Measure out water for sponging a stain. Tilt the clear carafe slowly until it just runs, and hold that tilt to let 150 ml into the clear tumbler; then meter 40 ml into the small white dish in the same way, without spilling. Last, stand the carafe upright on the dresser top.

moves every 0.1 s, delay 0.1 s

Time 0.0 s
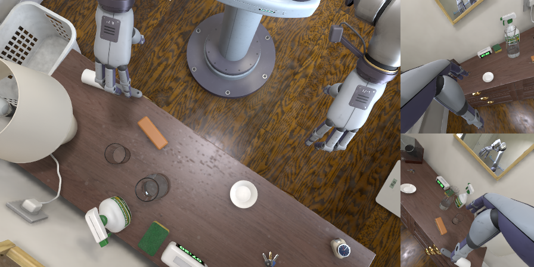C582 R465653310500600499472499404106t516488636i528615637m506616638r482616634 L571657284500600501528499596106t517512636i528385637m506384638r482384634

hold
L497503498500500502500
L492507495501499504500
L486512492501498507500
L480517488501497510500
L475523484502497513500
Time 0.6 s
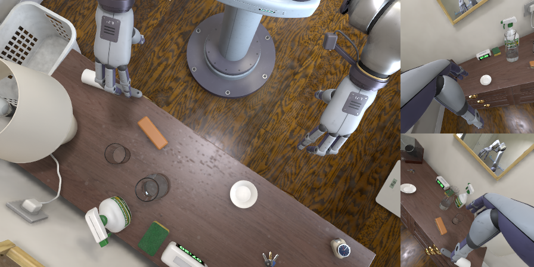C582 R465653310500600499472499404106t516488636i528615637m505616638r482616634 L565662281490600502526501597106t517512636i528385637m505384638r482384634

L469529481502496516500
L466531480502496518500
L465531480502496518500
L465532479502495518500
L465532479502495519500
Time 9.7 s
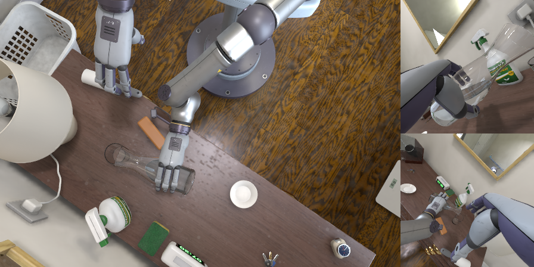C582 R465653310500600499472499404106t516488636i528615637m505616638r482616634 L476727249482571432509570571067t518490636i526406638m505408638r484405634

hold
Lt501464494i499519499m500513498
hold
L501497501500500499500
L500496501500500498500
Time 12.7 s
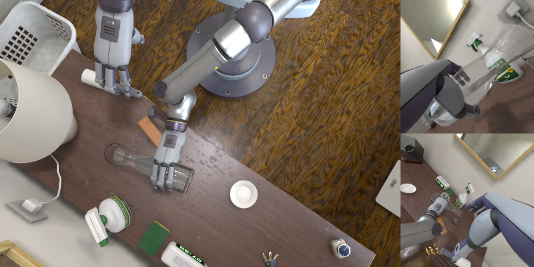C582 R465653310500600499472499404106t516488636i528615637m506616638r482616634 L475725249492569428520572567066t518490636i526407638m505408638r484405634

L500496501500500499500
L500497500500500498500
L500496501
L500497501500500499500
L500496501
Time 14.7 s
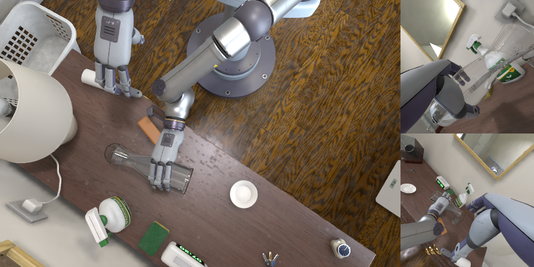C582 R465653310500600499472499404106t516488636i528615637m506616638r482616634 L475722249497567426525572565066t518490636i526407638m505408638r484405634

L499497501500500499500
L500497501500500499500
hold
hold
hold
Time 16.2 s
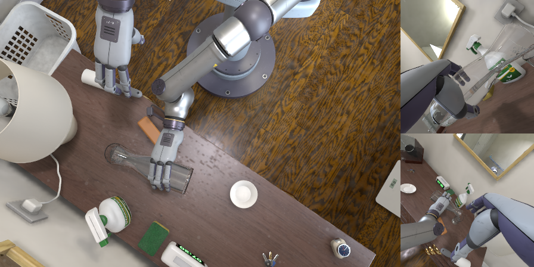C582 R465653310500600499472499404106t516488636i528615637m505616638r482616634 L475721249498567426526572565066t518490636i526407638m505408638r484405634

hold
hold
hold
hold
hold
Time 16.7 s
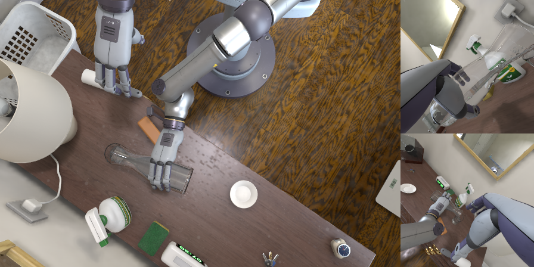C582 R465653310500600499472499404106t516488636i528615637m505616638r482616634 L475721249498567426526572565066t518490636i526407638m505408638r484405634

hold
hold
hold
hold
hold
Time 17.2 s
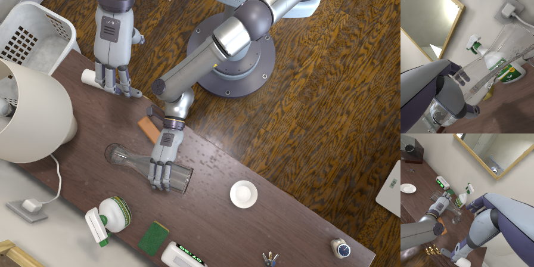C582 R465653310500600499472499404106t516488636i528615637m506616638r482616634 L475721249498567426526572565066t518490636i526407638m505408638r484405634

hold
hold
hold
hold
hold
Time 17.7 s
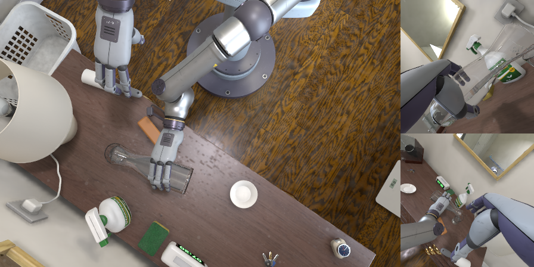C582 R465653310500600499472499404106t516488636i528615637m505616638r482616634 L475721249498567426526572565066t518490636i526407638m506408638r484405634

hold
hold
hold
hold
hold
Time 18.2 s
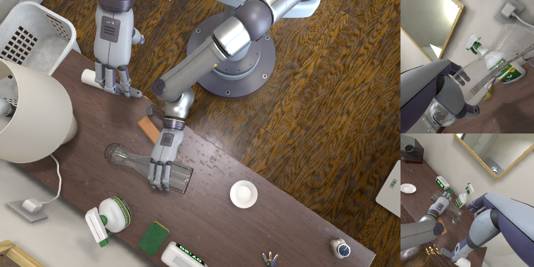C582 R465653310500600499472499404106t516488636i528615637m506616638r482616634 L475721249498567426526572565066t518490636i526407638m506408638r484405634

hold
hold
hold
hold
hold
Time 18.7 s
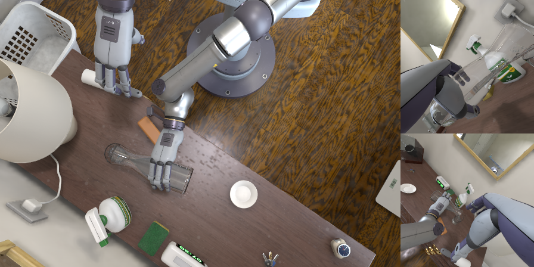C582 R465653310500600499472499404106t516488636i528615637m506616638r482616634 L475721249498567426526572565066t518490636i526407638m506408638r484405634

hold
hold
hold
hold
hold
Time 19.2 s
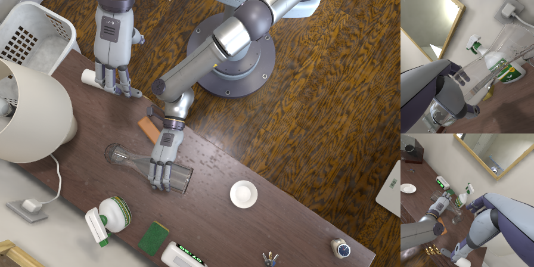C582 R465653310500600499472499404106t516488636i528615637m505616638r482616634 L475721249498567426526572565066t518490636i526407638m505408638r484405634

hold
hold
L499497501500500499500
hold
L500497501500500499500
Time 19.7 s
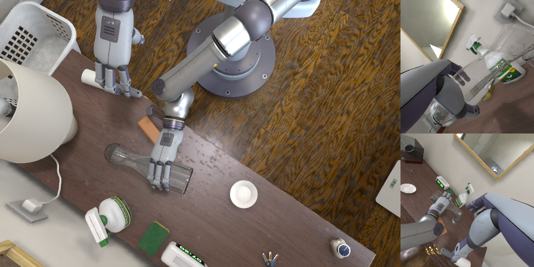C582 R465653310500600499472499404106t516488636i528615637m506616638r482616634 L475721250498567426526572564066t518490636i526407638m505408638r484405634

hold
L500497500500500499500
hold
L499497501500500499500
hold
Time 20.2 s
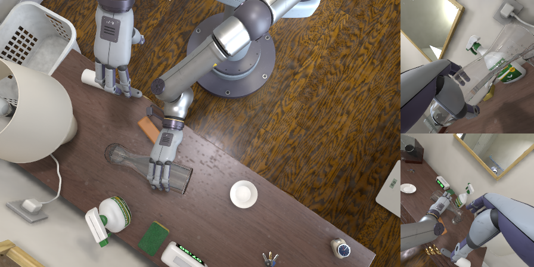C582 R465653310500600499472499404106t516488636i528615637m505616638r482616634 L475720249500567425527572564066t518490636i526407638m505408638r484405634

L500496501500500499500
hold
L500496500500500499500
hold
L499497501500500499500
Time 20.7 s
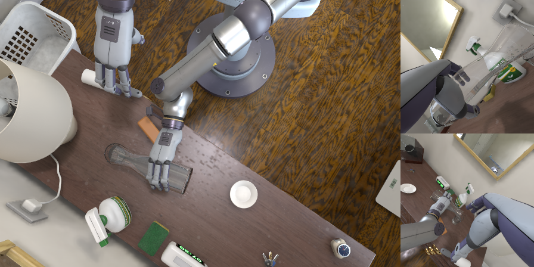C582 R465653310500600499472499404106t516488636i528615637m506616638r482616634 L475719249501566425529572564066t518490636i526407638m505408638r484405634

L499497501
L500496501500500499500
L500496500500500499500
L499497501500500499500
L499497501500500499500
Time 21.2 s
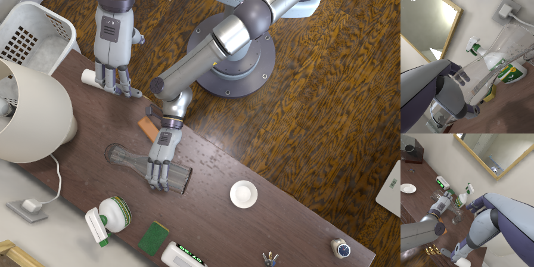C582 R465653310500600499472499404106t516488636i528615637m506616638r482616634 L475719250502566425530571563066t518490636i526407638m506408638r484405634

L500497501500500499500
hold
hold
hold
hold
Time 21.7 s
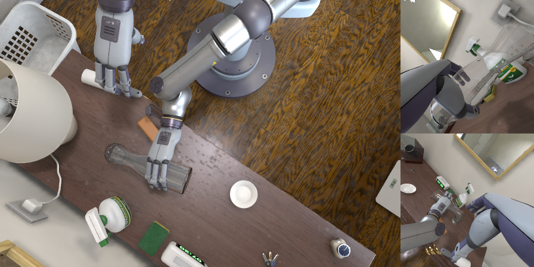C582 R465653310500600499472499404106t516488636i528615637m505616638r482616634 L475718250503565424531571563066t518490636i526407638m506408638r484405634

hold
hold
hold
hold
hold
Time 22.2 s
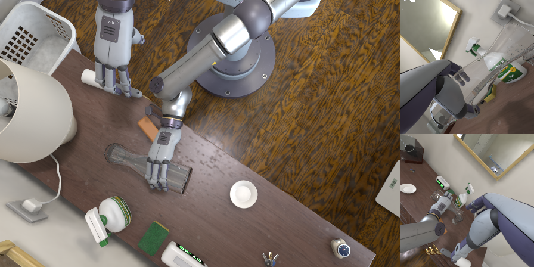C582 R465653310500600499472499404106t516488636i528615637m506616638r482616634 L475718250503565424531571563066t518490636i526407638m505408638r484405634

hold
L500500500501500501500
L501502500501500503500
L502505500502500505500
L502507500503500507500
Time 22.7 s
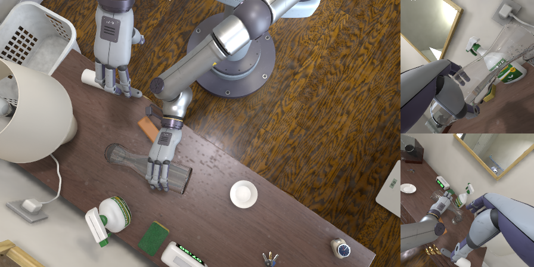C582 R465653310500600499472499404106t516488636i528615637m505616638r482616634 L475720250500567425528572564066t518490636i526407638m505408638r484405634

L503509499504500509500
L503510499504500510500
L502511500504500512500
L501513500505500513500
L501514500506500514500
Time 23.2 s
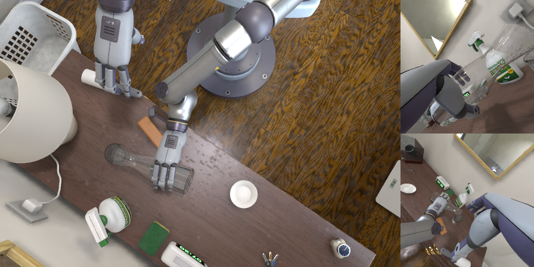C582 R465653310500600499472499404106t516488636i528615637m505616638r482616634 L475727249486570431513571569066t518490636i526407638m505408638r484405634

L500512500506500514500
L498504501505500513500
L498495502504500511500
L498491502504500509500
L498492501503500507500
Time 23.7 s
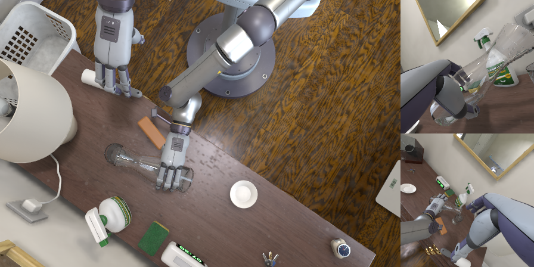C582 R465653310500600499472499404106t516488636i528615637m505616638r482616634 L474729250469571437497566575066t518490636i526407638m506408638r484405634

L499495501502500504500
hold
hold
hold
L506496499
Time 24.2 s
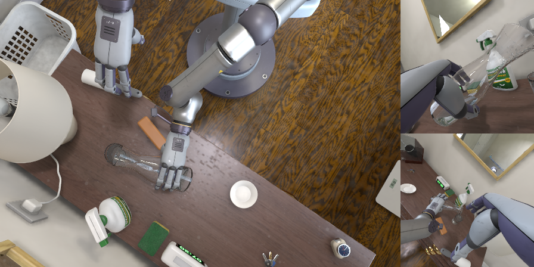C582 R465653310500600499472499404106t516488636i528615637m505616638r482616634 L474728250467571438495564576066t517490636i526407638m506408638r484405634

L514495498502499499500
L523493496503498498500
L529492495503498498500
L537490494504497498500
L544489493505497498500
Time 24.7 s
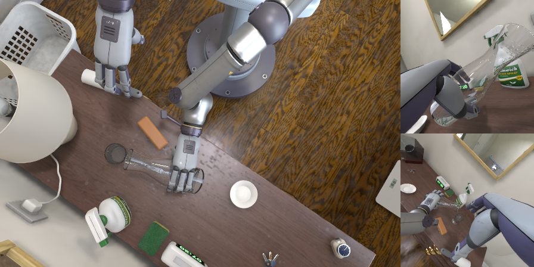C582 R465653310500600499472499404106t516488636i528615637m505616638r482616634 L487725248470574440494561579066t517490636i526407638m505408638r484405634

L548490493505497497500
L547492493505497498500
L547493493505497498500
L549493493505497498500
L548495494505497499500
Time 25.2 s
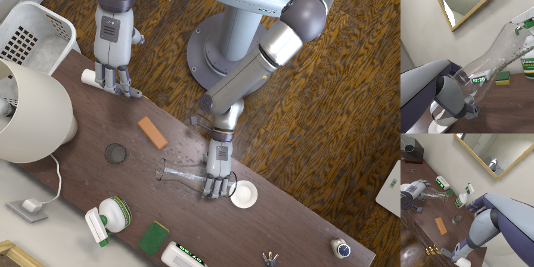C582 R465653310500600499472499404106t516488636i528615637m506616638r482616634 L513722244476580445491554584066t517490636i526407638m506408638r484405634

L547496494505497499500
L548498493505497498500
L548499493505497498500
L547501494504497498500
L547502494503497497500
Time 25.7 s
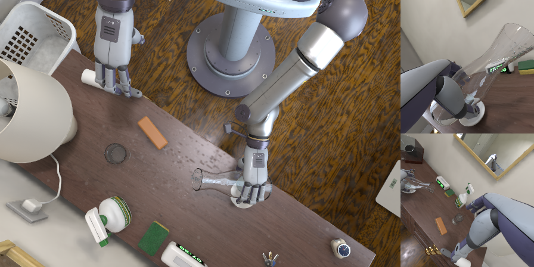C582 R465653310500600499472499404106t516488636i528615637m506616638r482616634 L539722241480585451488547587066t517490636i526407638m505408638r484405634

L548505494503497494500
L546507494502498493500
L545508494502498491500
L544510494501498489500
L539512493500498487500
